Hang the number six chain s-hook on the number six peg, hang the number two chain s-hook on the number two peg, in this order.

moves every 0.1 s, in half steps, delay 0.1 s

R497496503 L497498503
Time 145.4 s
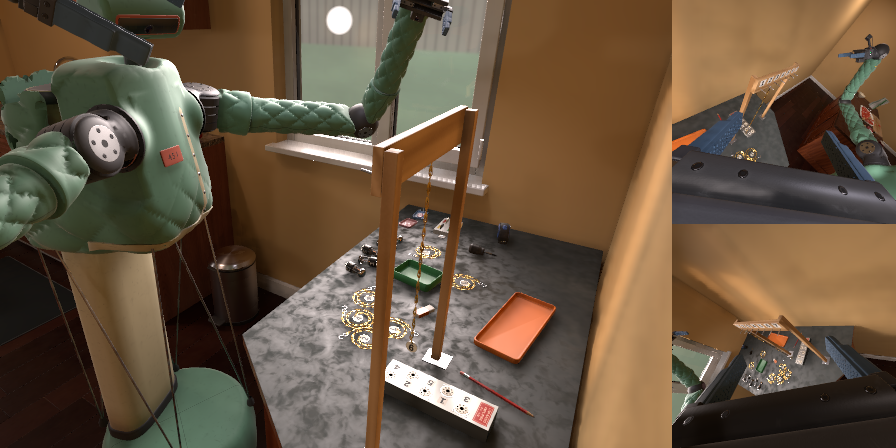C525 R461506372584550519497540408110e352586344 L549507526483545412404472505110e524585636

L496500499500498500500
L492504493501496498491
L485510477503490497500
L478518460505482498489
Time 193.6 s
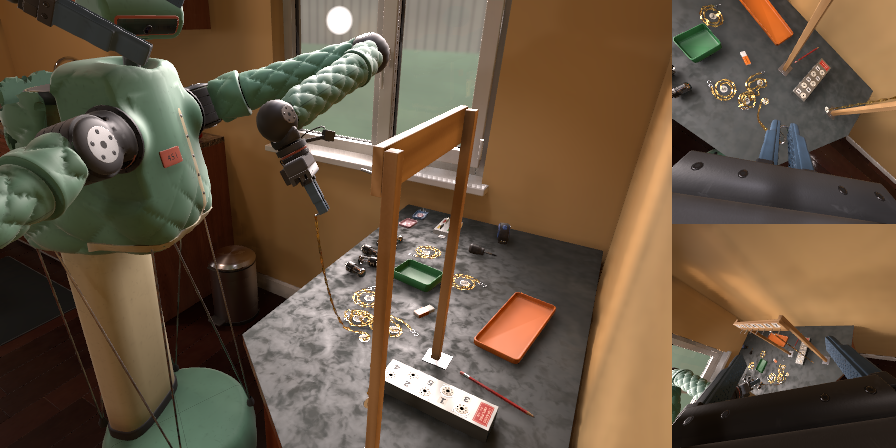C525 R461506372584550519497540408110e352585344 L498596477550584478486483402012e523525601

L520376492496520475500e475436523
L520372492496522475500e473440526
L520376492496520475500e475448527
L520374492496520475500e475452527
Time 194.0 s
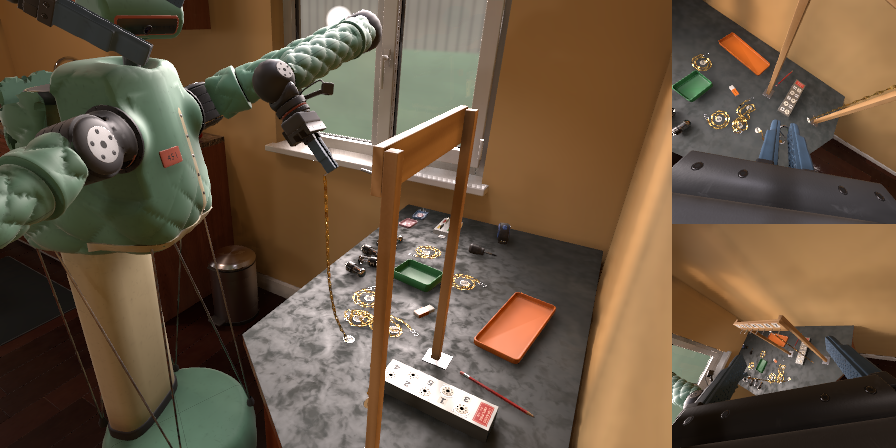C525 R461506372584550519497540408110e352585344 L503571475559574469469485406012e517511608

L522376491494520475500e474456529
L530382488495522473500e478466526
L556416476498520471500e491488512
L584454463500518472500e505508493
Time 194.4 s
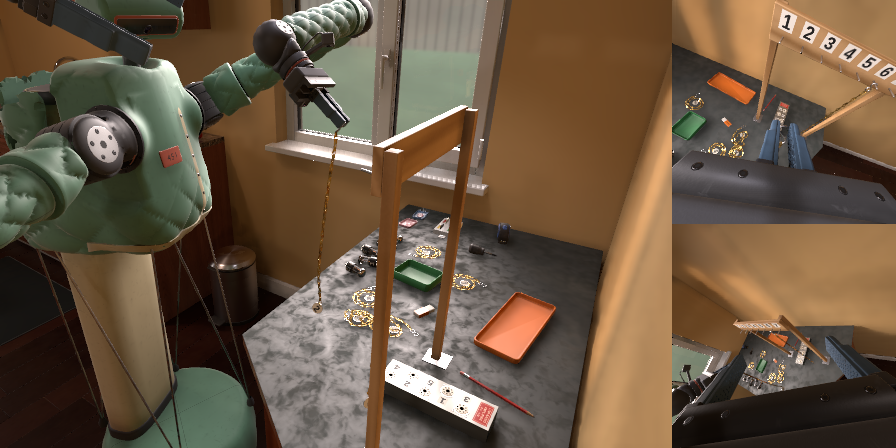C525 R460506372584550519497540408110e352585344 L510549471567561458453491412012e512503614

L595490456500512477500e516524478
L589508456501508481500e520528469
L575514459500504487500e519530465
L563512461499502491500e518526462
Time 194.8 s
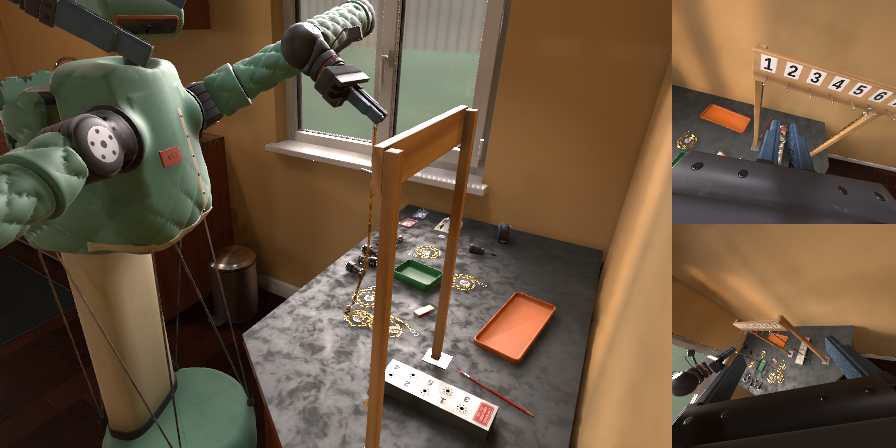C525 R461506371584550519497540408110e352585344 L529549462572553454447499415012e515507611

L550510469498502495500e516524468
L541506477500502496500
L530504483
L519502490
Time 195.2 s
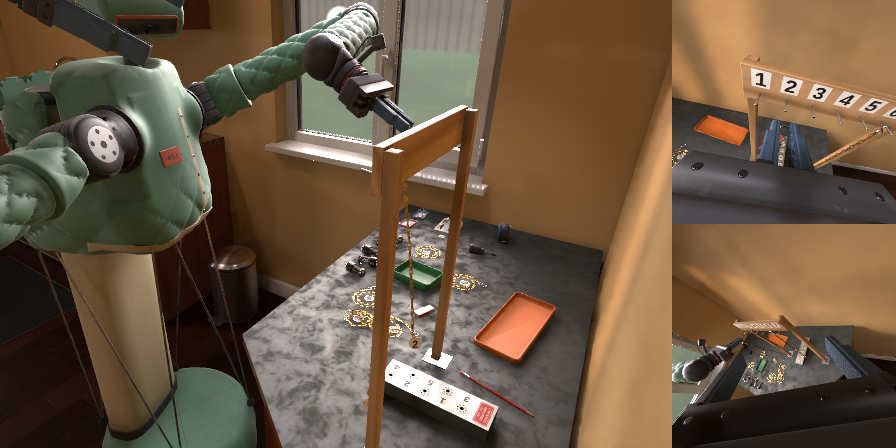C525 R461506372584550519497540408110e352585344 L538551456572551453446500416012e517510607

hold
hold
hold
hold
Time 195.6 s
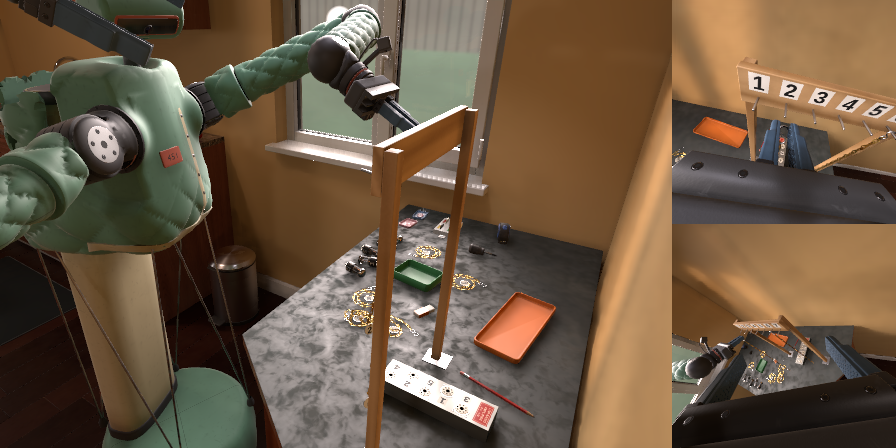C525 R461506371584550519497540408110e352585344 L539551455572551453446500416012e517511606

hold
hold
hold
hold
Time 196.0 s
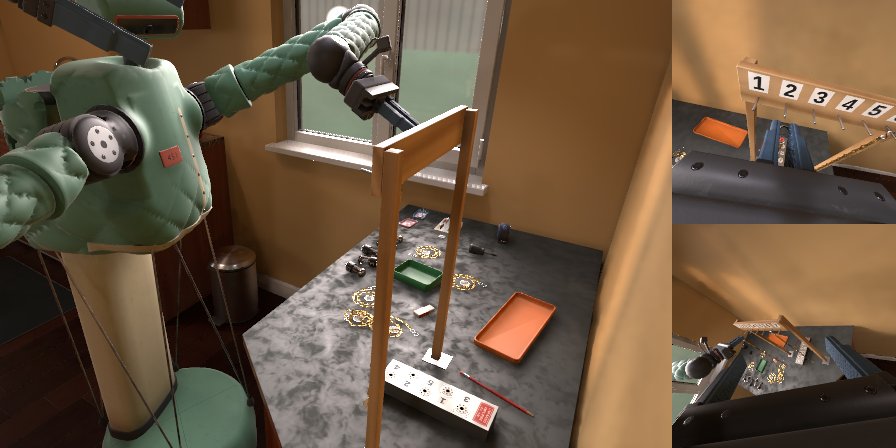C525 R461506371584550519497540408110e352585344 L539551455572551453446500416012e517511606

hold
hold
hold
hold
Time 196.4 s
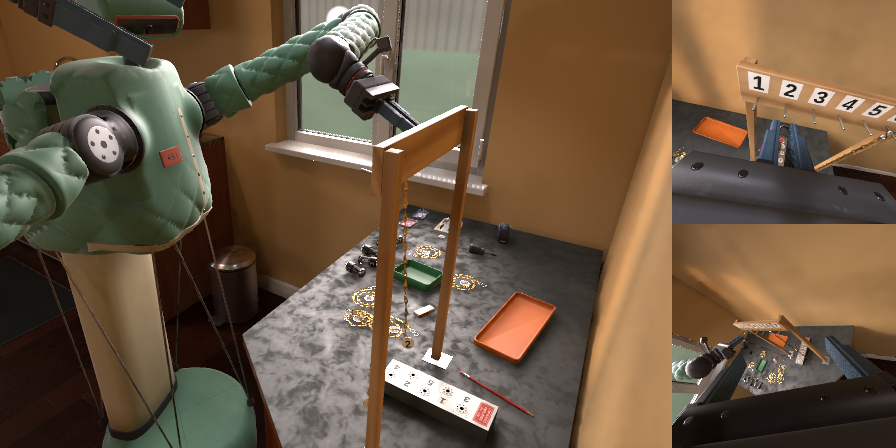C525 R461506371584550519497540408110e352585344 L539551455572551453446500416012e517511606

hold
hold
hold
hold
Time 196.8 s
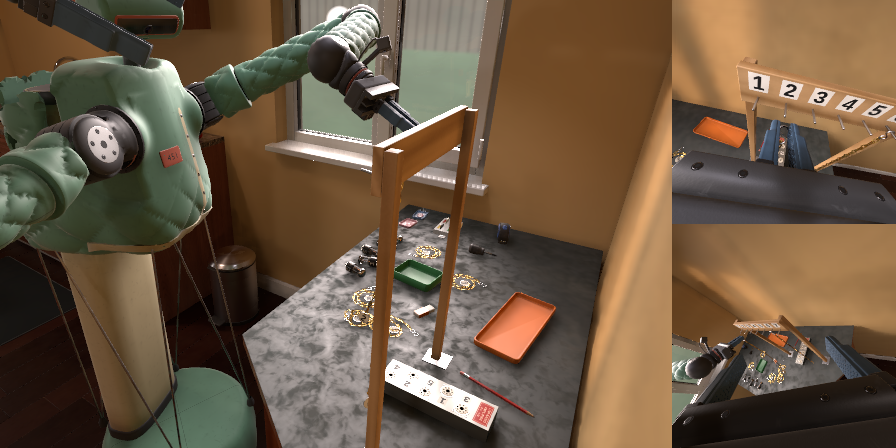C525 R461506371584550519497540408110e352585344 L539551455572551453446500416012e517511606

hold
hold
hold
hold
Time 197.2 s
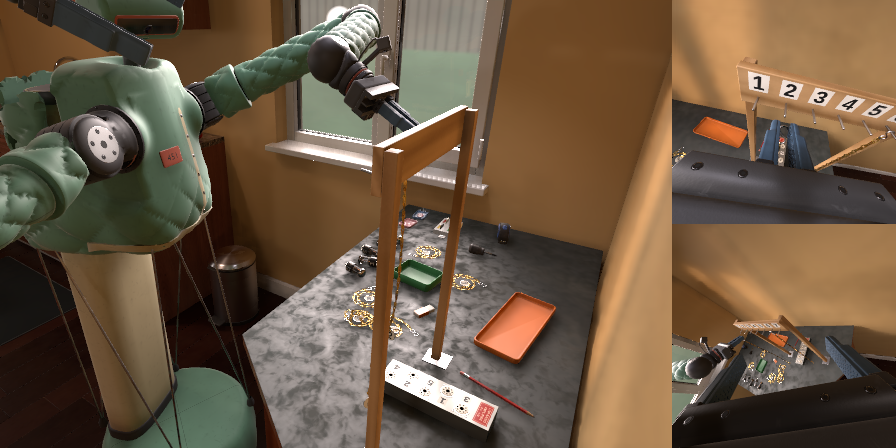C525 R461506371584550519497540408110e352585344 L539551455572551453446500416012e517511606

hold
hold
hold
hold
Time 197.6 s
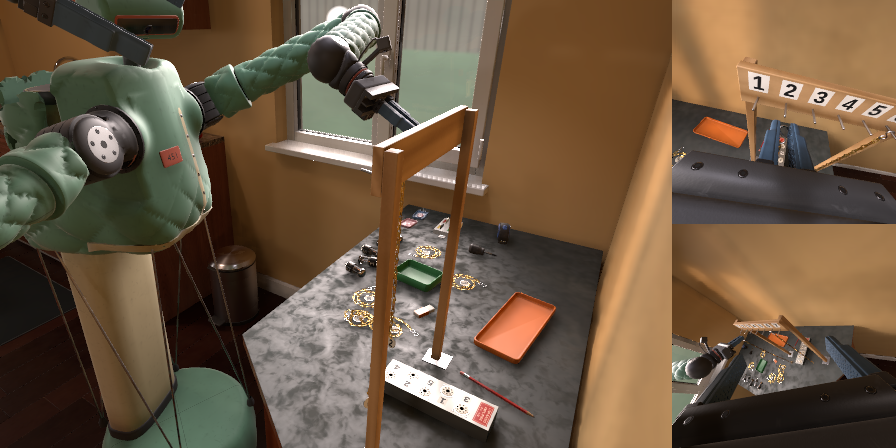C525 R461506371584550519497540408110e352585344 L539551455572551453446500416012e517511606

hold
hold
hold
hold
